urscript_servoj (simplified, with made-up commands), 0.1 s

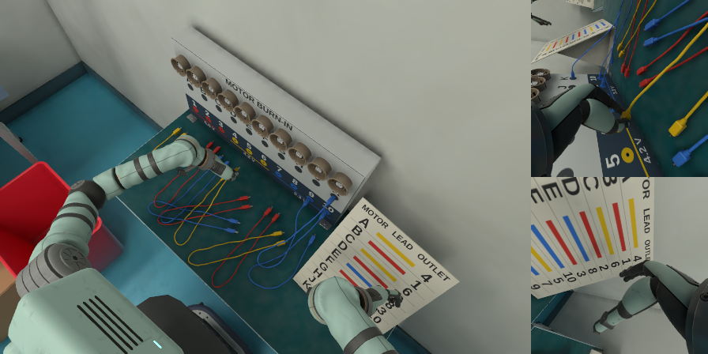R joints 127 73 -114 128 -150 111 -140, 459 -296 285, -10 -56 -82, 98 -18 0, 81, tips 13 -10 103, 18 89 104, 3 90 105. L joints 32 51 -20 94 94 -63 -61, 569 262 86, 57 5 -82, -7 100 0, 0, tips 11 -30 104, 13 -50 105, 5 -37 55. Torso joints 226. Base. Camera 225 -132 1075, 36 27 -89, 66 -75 4
right: servoj([2.2089, 1.2804, -1.9883, 2.2415, -2.6264, 1.9457, -2.4378])
right: rq_move(0)
right: set_thumb([0.013, -0.010, 0.103])
right: set_index([0.018, 0.089, 0.104])
right: set_middle([0.003, 0.090, 0.105])
left: servoj([0.5615, 0.8819, -0.3415, 1.6361, 1.6419, -1.1072, -1.0732])
left: rq_move(255)
left: set_thumb([0.011, -0.030, 0.104])
left: set_index([0.013, -0.050, 0.105])
left: set_middle([0.005, -0.037, 0.055])
set_torso([0.226])
set_base([0.000, 0.000, 0.0000])

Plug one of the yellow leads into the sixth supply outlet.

right: servoj([2.2075, 1.2797, -1.9880, 2.2393, -2.6263, 1.9440, -2.4379])
left: servoj([0.6996, 0.8166, -0.3931, 1.5100, 1.6720, -1.1542, -1.1030])
left: set_thumb([0.016, -0.052, 0.094])
left: set_index([0.018, -0.027, 0.095])
left: set_middle([0.005, -0.038, 0.053])
set_base([0.000, 0.000, 0.0002])
